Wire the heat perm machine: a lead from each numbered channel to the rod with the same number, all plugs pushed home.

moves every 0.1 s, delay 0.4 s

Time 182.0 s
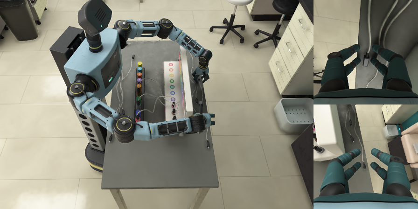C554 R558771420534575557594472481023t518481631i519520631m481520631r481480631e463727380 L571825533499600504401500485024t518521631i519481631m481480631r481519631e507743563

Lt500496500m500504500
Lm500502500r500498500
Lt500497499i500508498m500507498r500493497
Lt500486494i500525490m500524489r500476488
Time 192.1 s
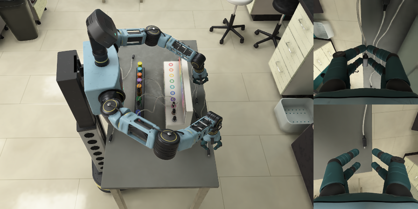C554 R568803398509599492599490494028t518478631i519522631m481522631r481479631e506720360 L568809516522597515403522498000t518509628i519494628m481487631r481511630e489739542

hold
hold
hold
hold
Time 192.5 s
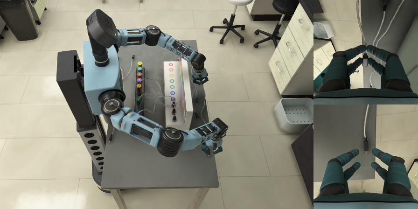C554 R570813397500600496600500494028t518478631i519522631m481522631r481479631e509726365 L568809516522597515403522498000t518509628i519494628m481487631r481511630e489739542

hold
R499498501
R498498502 L498499501
hold
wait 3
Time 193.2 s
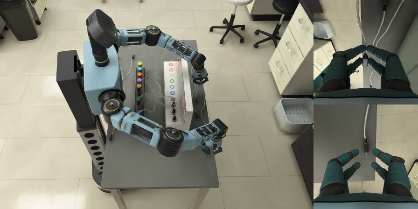C554 R570813398500600496600500494028t518478631i519522631m481522631r481479631e509726365 L568809516522597515403522498000t518509628i519494628m481487631r481511630e489739542

R499506506500499500500
R500514512500498500500
R500523518e510510521
R500527521499498499500e510514523
R499526519e509513522
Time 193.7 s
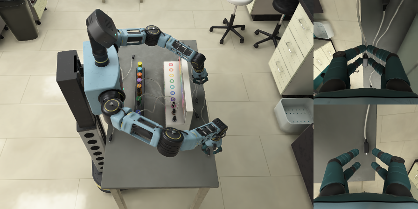C554 R569813398500600496600500494028t518478631i519522631m481522631r481479631e509726365 L568809516522597515403522498000t518509628i519494628m481487631r481511630e488739542

R499522514500499499500
R499514507
hold
hold
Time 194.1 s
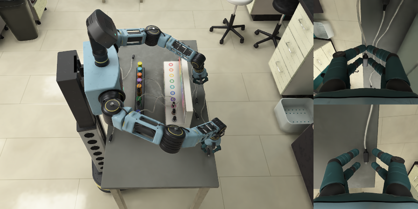C554 R570821404500600496600500496028t518478631i519522631m481522631r481479631e511729370 L568809516522597515403522498000t518509628i519494628m481487631r481511630e488739542

Ri500501500
hold
hold
Rt500504500i500496500m500495500r500504500
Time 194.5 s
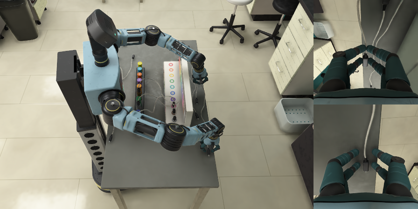C554 R570825406500600496600500497028t518478631i519521631m481522631r481479631e513732373 L567808516522597515403522498000t518508628i519493628m481487631r481511630e488739542

hold
R498502500t500504500r500504500 L499500501
Rt500504500i500496500m500495500r500504500
Rt500504500i500496500m500495500r500504500
R499502500t500504500i500496500r500504500
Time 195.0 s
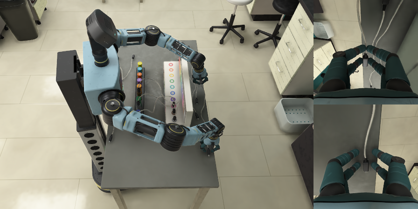C554 R570825406500600496600500497026t518479631i519521631m481520631r481480631e513732373 L567809516522597515403522498000t518508628i519493628m481487631r481511630e488739542

Rt500504500i500496500m500495500r500504500
Rt500504500i500496500m500499500r500499500
Rt500504500i500496500m500501500r500499500
Rt500499501i500496501m500501500
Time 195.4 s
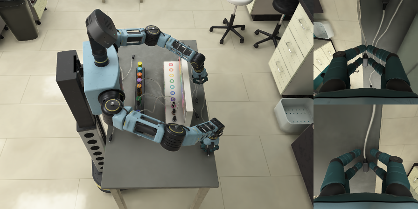C554 R570825406500600497600500497018t518483631i519517631m481514631r481484631e513732373 L567809516522597515403522498000t518508628i519493628m481487631r481511630e488739542

Rt500504498i500493497m500490496r500510497
Rt500515493i500478488m500473487r500526488
Rt500525486i500466476m500462474r500538475
Rt500523486i500468476m500460471r500540472
hold
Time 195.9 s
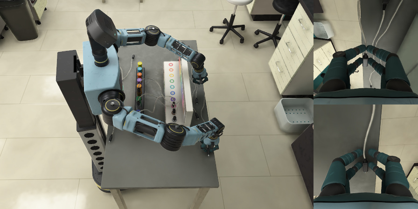C554 R570825406500600497600500497010t518487631i519512631m481514631r481484631e513732373 L567809516522597515403522498000t518508628i519493628m481487631r481511630e488739542

hold
hold
hold
hold
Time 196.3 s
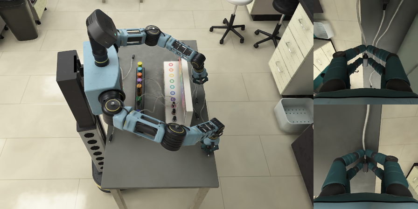C554 R570826406500600496600500497000t518492628i519505628m481511630r481487630e513732374 L568809516522597515403522498000t518508628i519493628m481487631r481511630e488739542

hold
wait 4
R498495500
R498487501
R498475504 L499498499
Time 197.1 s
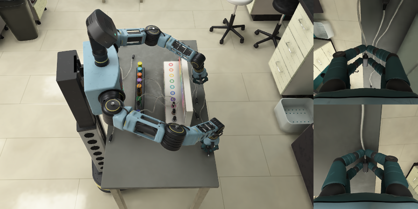C554 R570826406500600496600500497000t518492628i519505628m481511630r481487630e513732374 L568809516522597515403522498000t518508628i519494628m481487631r481511630e488739542

R498463507501500500500 L498496500499500499500
R497453512503501500500 L498489500497499499500
R495444518508502500500 L499479501494498498500
R492438522512502500500e492475484 L499469501491497498500
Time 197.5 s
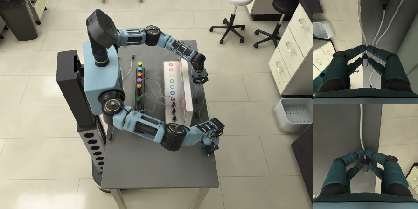C554 R570825406500600496600500497000t518492628i519505628m481511631r481487630e513732373 L568809516522597515402522498000t518508628i519494628m481487631r481511630e488739542

R490436524515503500500 L499461501488496497500
R489435525518503500500 L499456501487495497500
R487435526519504500500 L499454501486495496500
R486436527520504500500 L498454502486495496500
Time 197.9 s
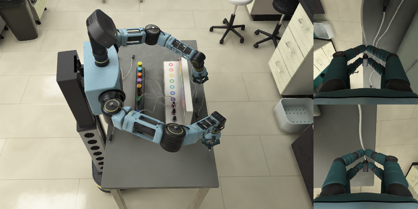C554 R569811410501600499600499496000t518492628i519505628m481511631r481487630e511725369 L568806516523597512403523497000t518508628i519494628m481487631r481511630e488738544

R485437528520504500500e487488483 L497455502485495495500e488487521
R484438529521504500500e487489485 L496456503484495494500e486489521
R482438530522504500500 L494458504484495494500
R479441531523504500500i500470477 L493459505483495493500
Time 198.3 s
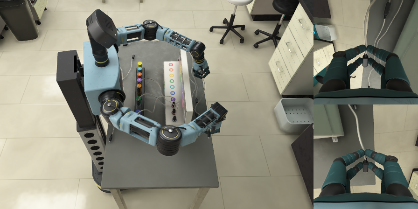C554 R566790418502598517600500492000t518492628i519505628m481511631r481487630e507718362 L568793516525597500404525488000t518508628i519494628m481487631r481511630e485734550

R477445532524504500500 L492462505483495493500
R476452532523504500500 L491467505484496493500
R477461530521503500500 L491474506485496493500
R480471525518503500500 L491481505488496494500
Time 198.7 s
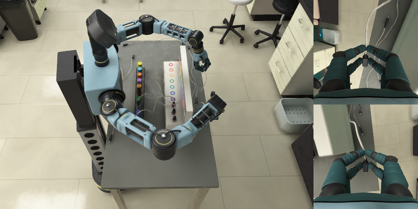C554 R562769428504592539599501488000t518492628i519505628m481511631r481487630e502714356 L567778516532594485407528478000t518508628i519494628m481487631r481511630e480731558

R484480520514502500500 L492486504490497495500
R488487513510501501500 L494491503493498497500
R493493507
R496497503 L498498501
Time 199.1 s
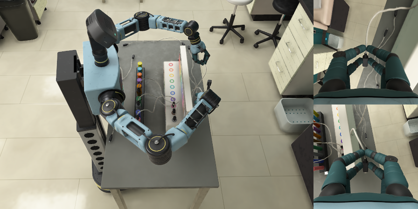C554 R555753439507579561599504484000t518492628i519505628m481511631r481487630e497714351 L565767518540587470410531468000t518508628i519494628m481487631r481511630e474731565

R498499501501500500500 L499499500
hold
hold
R499499500
